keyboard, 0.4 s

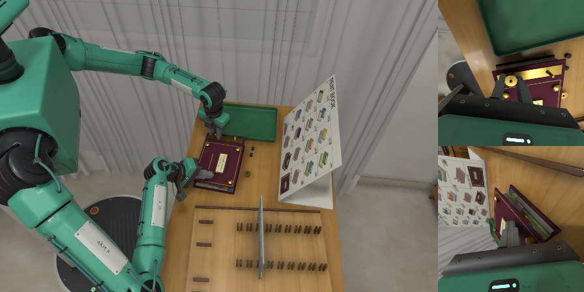R -61 949 630, 76 57 30, -53 82 -21, 0. L -40 940 818, 1 100 0, 84 -1 -55, 25. Base. Camera 1014, -2 78 63, 100 3 0

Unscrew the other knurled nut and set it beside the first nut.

L> k1 q47 j1 z10
